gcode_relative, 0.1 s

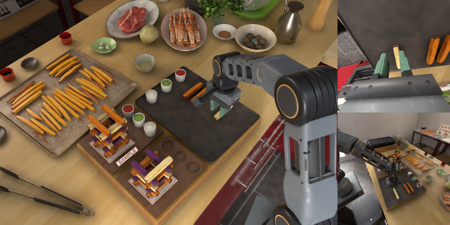R 391 -288 112, 1 1 -100, 96 -27 0, 26. Camera 196 384 930, 31 -54 -78, -87 -49 -1

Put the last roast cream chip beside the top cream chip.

G91 G1 X-1.2 Y-9.1 Z-5.4
